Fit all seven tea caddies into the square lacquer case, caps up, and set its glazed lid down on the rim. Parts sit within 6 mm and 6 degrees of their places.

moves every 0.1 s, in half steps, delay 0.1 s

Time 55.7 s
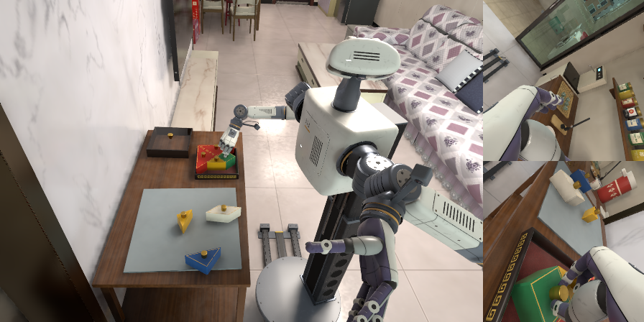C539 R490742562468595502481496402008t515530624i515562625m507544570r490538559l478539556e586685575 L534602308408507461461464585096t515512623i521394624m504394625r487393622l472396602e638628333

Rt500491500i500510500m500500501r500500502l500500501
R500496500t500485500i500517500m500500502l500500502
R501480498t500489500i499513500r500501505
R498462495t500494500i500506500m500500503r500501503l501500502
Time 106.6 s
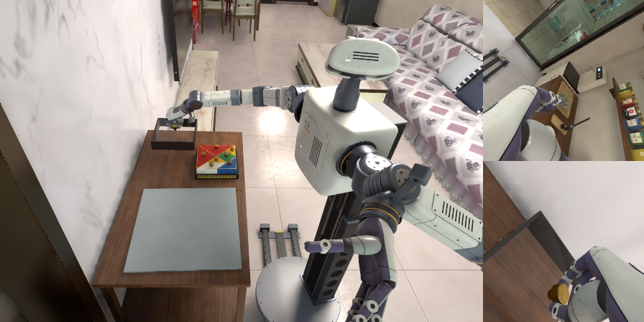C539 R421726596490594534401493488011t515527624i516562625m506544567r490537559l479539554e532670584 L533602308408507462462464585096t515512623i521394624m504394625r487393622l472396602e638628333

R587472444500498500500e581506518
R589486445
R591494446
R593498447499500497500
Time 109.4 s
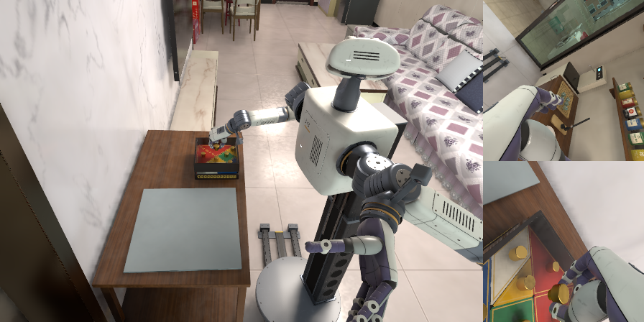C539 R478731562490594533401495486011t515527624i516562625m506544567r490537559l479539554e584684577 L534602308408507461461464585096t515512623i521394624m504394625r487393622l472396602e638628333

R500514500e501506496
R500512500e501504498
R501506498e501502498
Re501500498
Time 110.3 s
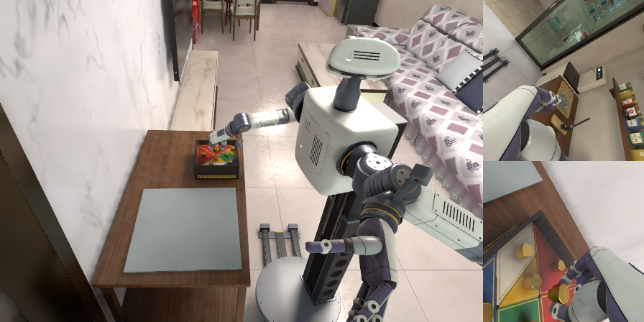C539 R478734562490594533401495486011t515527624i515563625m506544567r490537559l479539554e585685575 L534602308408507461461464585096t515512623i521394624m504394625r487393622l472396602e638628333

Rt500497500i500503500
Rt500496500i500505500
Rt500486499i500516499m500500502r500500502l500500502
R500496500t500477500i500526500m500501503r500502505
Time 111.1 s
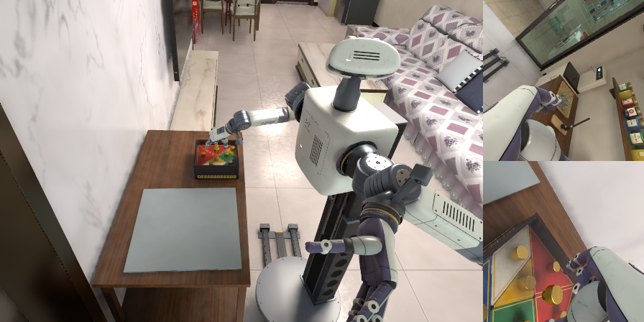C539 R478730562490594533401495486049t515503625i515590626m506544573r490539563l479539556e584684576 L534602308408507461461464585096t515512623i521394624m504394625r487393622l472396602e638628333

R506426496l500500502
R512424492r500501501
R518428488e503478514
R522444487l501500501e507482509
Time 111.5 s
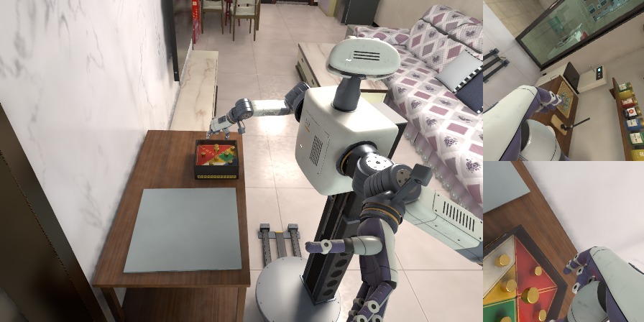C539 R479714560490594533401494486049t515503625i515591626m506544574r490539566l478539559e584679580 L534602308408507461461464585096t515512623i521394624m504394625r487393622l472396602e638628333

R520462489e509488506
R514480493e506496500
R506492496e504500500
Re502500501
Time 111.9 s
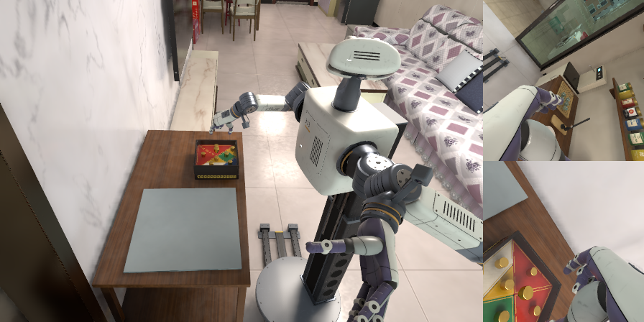C539 R483707558490594533401494486049t515503625i515591626m506544574r491540566l479539559e585677581 L534602308408507461461464585096t515512623i521394624m504394625r487393622l472396602e638628333

hold
hold
hold
hold
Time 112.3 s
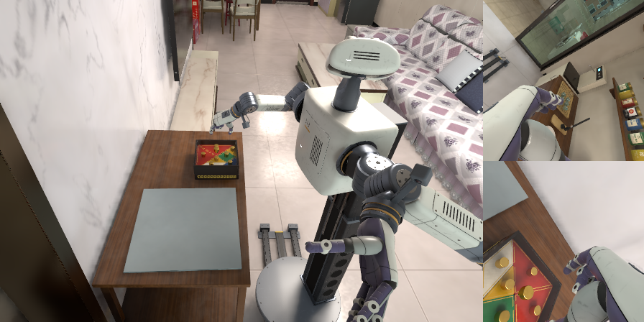C539 R483707558490594533401495486049t515503625i515591626m506544574r491540566l479539559e585677581 L534602308408507461461464585096t515512623i521394624m504394625r487393622l472396602e638628333

hold
hold
hold
hold
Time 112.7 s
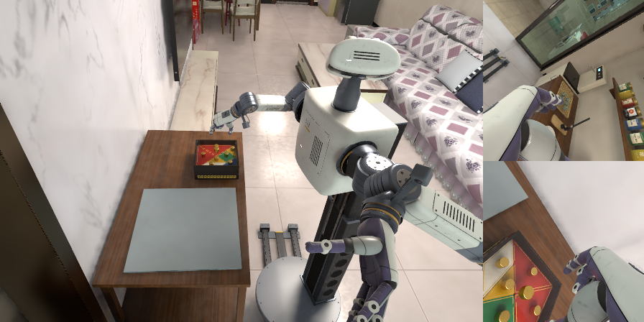C539 R483707558490594533401495486049t515503625i515591626m506544574r491540566l479539559e585677581 L534602308408507461461464585096t515512623i521394624m504394625r487393622l472396602e638628333

done
